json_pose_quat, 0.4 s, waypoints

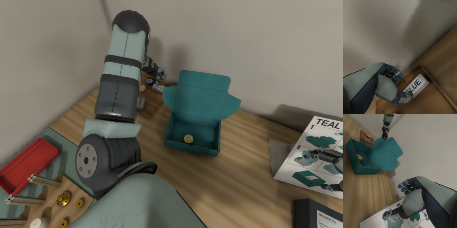R 464 -145 243, 14 22 -96, 49 83 26, 66, tips 12 0 105, 18 79 106, 3 78 105, -11 79 103. L 483 572 87, 1 -1 -100, -89 -46 0, 40, tips 13 -13 105, 18 -66 105, 3 -66 105, -10 -67 102. Base. Head 48 54. Camera 103 54 648, 39 43 -82, 74 -67 0
{"right": {"position": [0.464, -0.145, 0.243], "rotation": [0.038, 0.260, 0.957, 0.127], "gripper": 0.066, "thumb": [0.012, 0.000, 0.105], "index": [0.018, 0.079, 0.106], "middle": [0.003, 0.078, 0.105], "ring": [-0.011, 0.079, 0.103]}, "left": {"position": [0.483, 0.572, 0.087], "rotation": [0.002, 0.854, -0.521, 0.005], "gripper": 0.040, "thumb": [0.013, -0.013, 0.105], "index": [0.018, -0.066, 0.105], "middle": [0.003, -0.066, 0.105], "ring": [-0.010, -0.067, 0.102]}, "base": [0.000, 0.000, 0.000], "head": [0.832, 0.951]}

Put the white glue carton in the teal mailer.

{"right": {"position": [0.465, -0.145, 0.243], "rotation": [0.037, 0.260, 0.956, 0.128], "thumb": [0.013, 0.000, 0.105]}, "left": {"position": [0.492, 0.582, 0.034], "rotation": [0.002, 0.842, -0.539, 0.005], "gripper": 0.032, "thumb": [0.013, -0.018, 0.105], "index": [0.018, -0.061, 0.105], "middle": [0.003, -0.061, 0.105], "ring": [-0.010, -0.062, 0.102]}}
